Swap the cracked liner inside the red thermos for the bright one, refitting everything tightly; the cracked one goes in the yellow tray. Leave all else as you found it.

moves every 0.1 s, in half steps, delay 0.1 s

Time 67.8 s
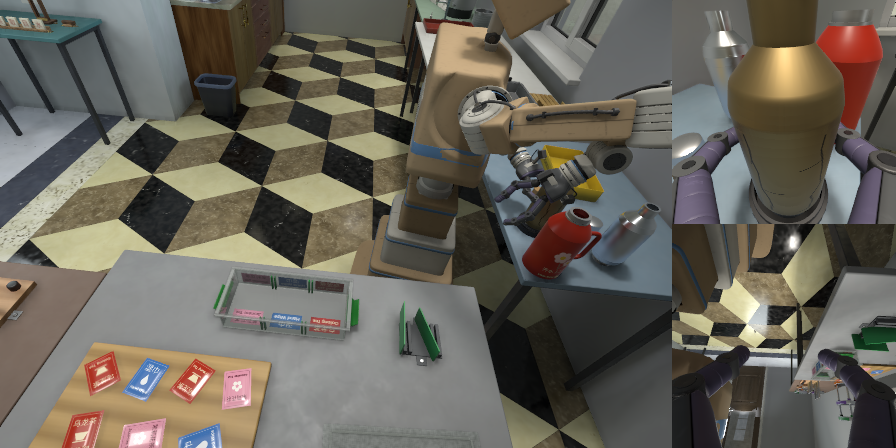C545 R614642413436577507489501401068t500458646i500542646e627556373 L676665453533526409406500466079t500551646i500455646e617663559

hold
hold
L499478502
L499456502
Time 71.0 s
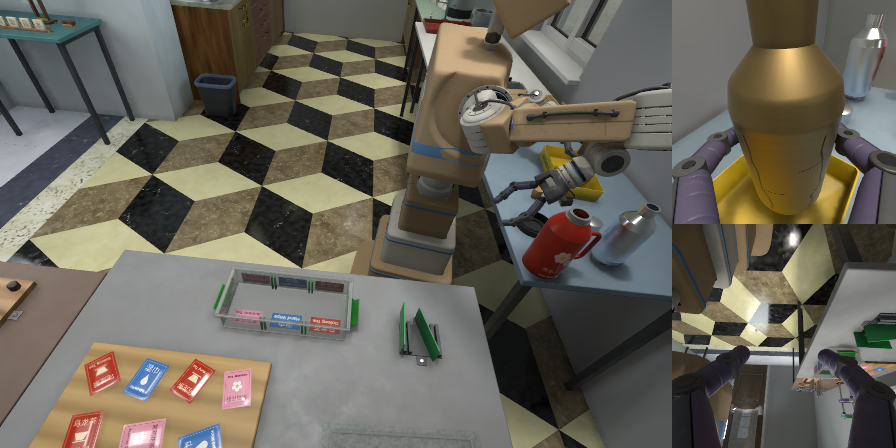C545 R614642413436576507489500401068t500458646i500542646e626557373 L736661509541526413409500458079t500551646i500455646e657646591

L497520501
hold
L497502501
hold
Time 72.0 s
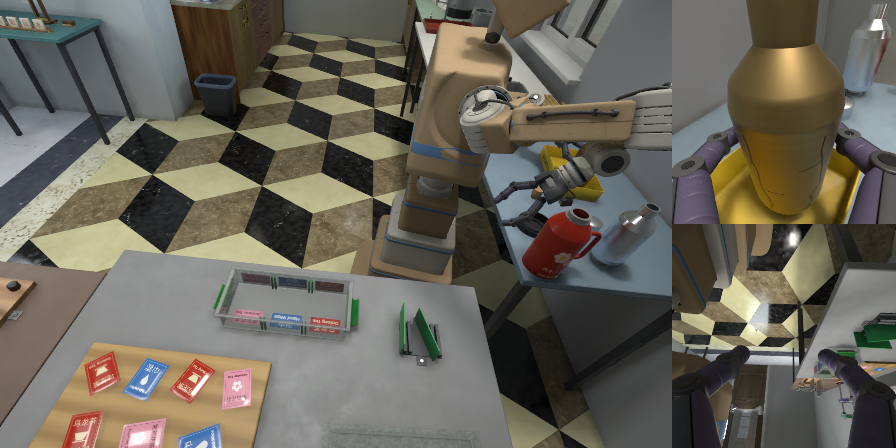C545 R614642413436576507489500401068t500458646i500542646e627557373 L736665509541527413409499458081t500552646i500454646e656647590

L493498510t500517500i500482500
L482498531t500521500i500471499
L468496554t500515500i500477499
L450492565t500506500i500488499
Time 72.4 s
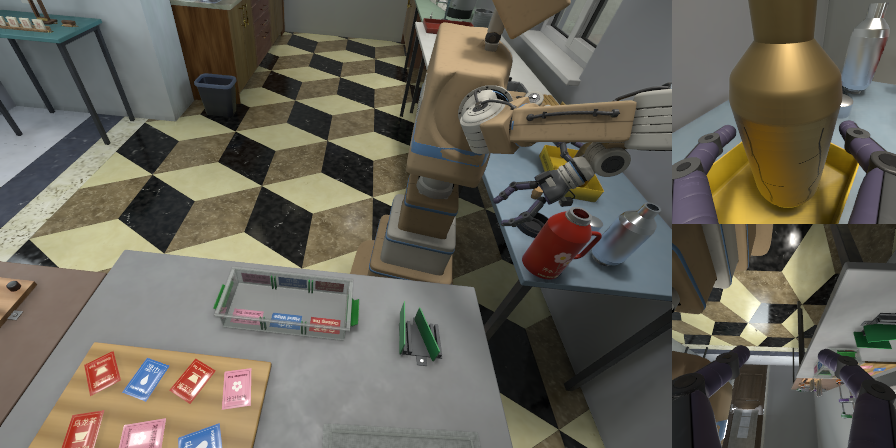C545 R614642413436576507489500401068t500458646i500542646e627557373 L734665513541527413410499457123t500571646i500432647e652647595

L431488557t500501500
L412484516499498497500
L399478471
L396472438498498499500
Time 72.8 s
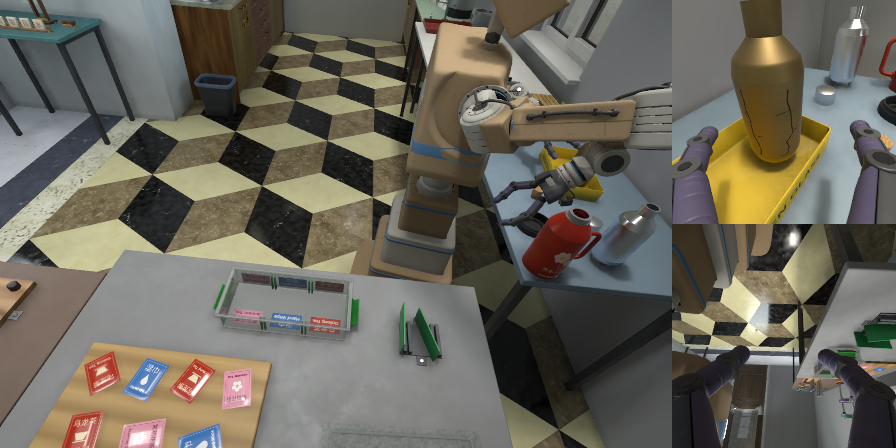C545 R614642413436576507489500401068t500458646i500542646e626557373 L722663521541527413410500457126t500574646i500425646e641646602

L401470422500496500500
L411470409
L425472402498498499500
L436472396498498499500
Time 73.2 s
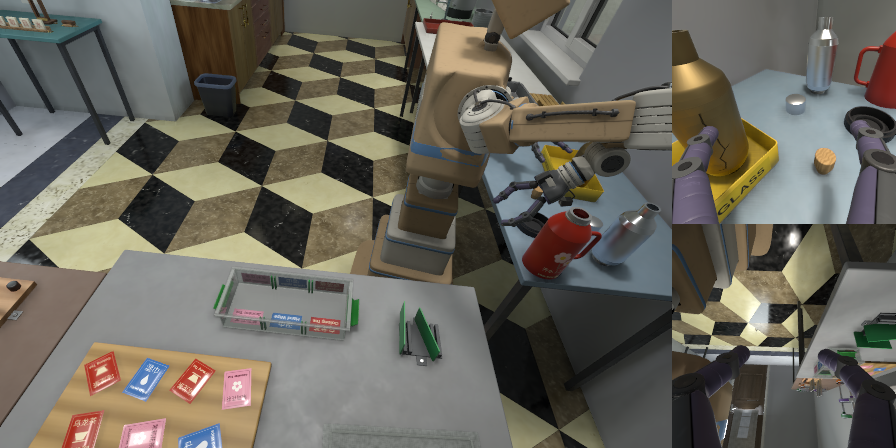C545 R613642413436576507489500401068t500458646i500542646e627557373 L702658507544527414411500454126t500574646i500426646e628652597

L443472395498498499500
L459476414498498499500
L470484439
L483492469500500500500
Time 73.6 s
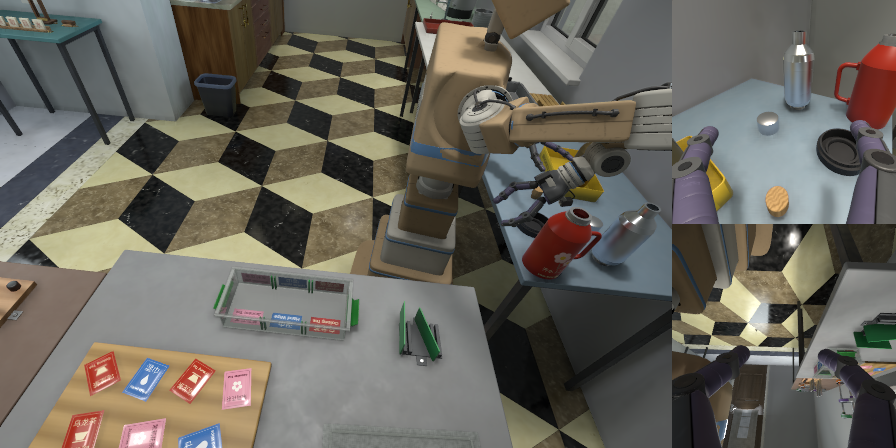C545 R614642413436576507489500401068t500458646i500542646e627557373 L691653486546526415412500453126t500574646i500426646e623660581

L493496491
hold
hold
hold
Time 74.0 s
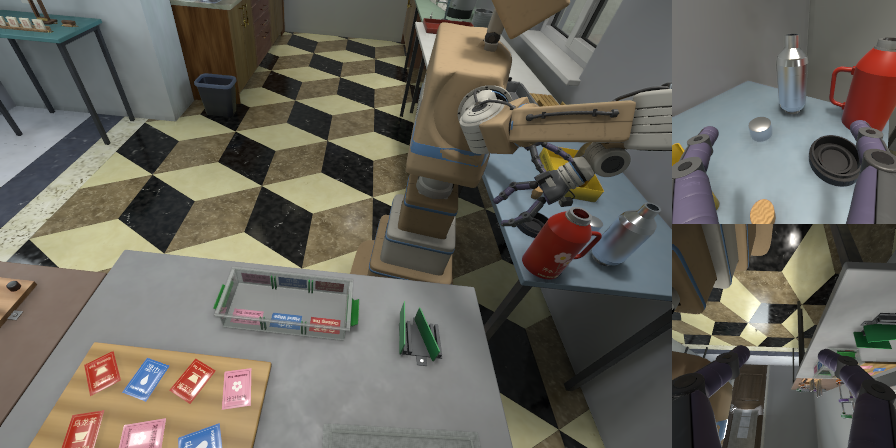C545 R614642413436576507489500401068t500458646i500542646e627557373 L689652482546526415412500453126t500574646i500426646e622661577

hold
B499500500
B497499499
B493498497
B489497496
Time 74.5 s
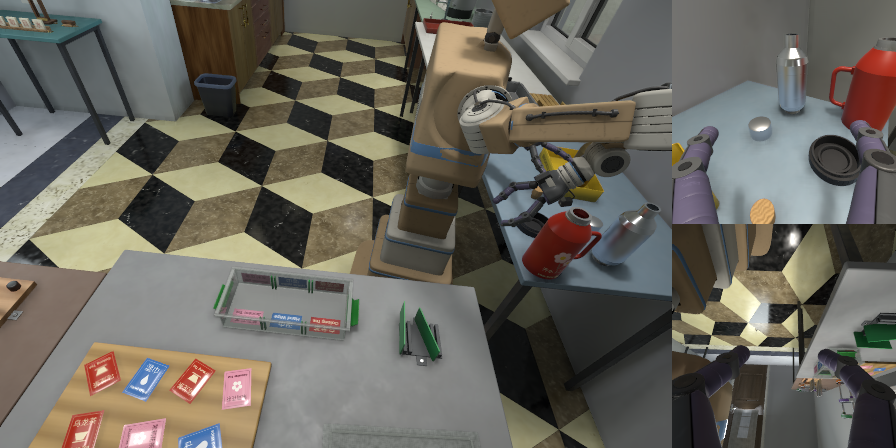C545 R613642413436576507489500401068t500458646i500542646e626557373 L689653482546526415412500453126t500574646i500426646e621661577

B484496495
B481495493
B477494491
B473493490
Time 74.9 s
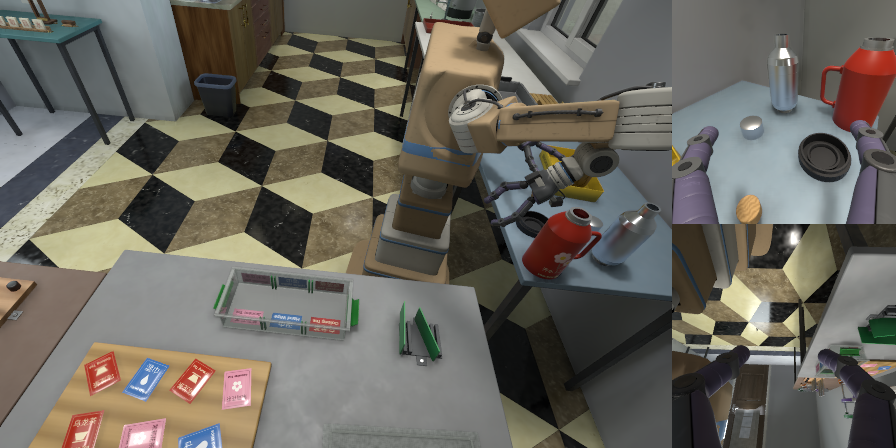C545 R606642413436576508487500401068t500458646i500542646e618557372 L682653481544526414411500454126t500574646i500426646e616661576

B469492489
B465491488
B462491487
B459490485
